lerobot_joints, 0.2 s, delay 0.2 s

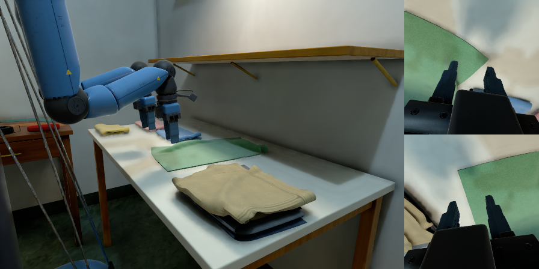R joints -18 -1 111 -2 -104 -154, 425 -111 116, 10 0 -99, 14 99 1, 45. L joints -18 -1 111 -2 -104 -154, 425 109 117, 11 0 -99, -14 99 -2, 45. Torso joints 746. Base. Camera 42 -901 350, 52 82 -25, 84 -54 0
{"right_j1.pos": -18.1, "right_j2.pos": -1.3, "right_j3.pos": 110.8, "right_j4.pos": -2.0, "right_j5.pos": -103.9, "right_j6.pos": -154.4, "right_grip.pos": 48, "left_j1.pos": -18.1, "left_j2.pos": -1.4, "left_j3.pos": 111.1, "left_j4.pos": -1.9, "left_j5.pos": -103.9, "left_j6.pos": -154.4, "left_grip.pos": 47, "t1.pos": 745.7, "forward.pos": 0.0, "left.pos": 0.0, "turn_left.pos": 0.0}

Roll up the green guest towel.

{"right_j1.pos": -18.4, "right_j2.pos": -1.4, "right_j3.pos": 106.6, "right_j4.pos": -1.2, "right_j5.pos": -101.5, "right_j6.pos": -152.5, "right_grip.pos": 45, "left_j1.pos": -15.5, "left_j2.pos": 0.7, "left_j3.pos": 104.3, "left_j4.pos": -1.0, "left_j5.pos": -101.1, "left_j6.pos": -160.5, "left_grip.pos": 44, "t1.pos": 745.7, "forward.pos": 0.5, "left.pos": 0.0, "turn_left.pos": 0.0}
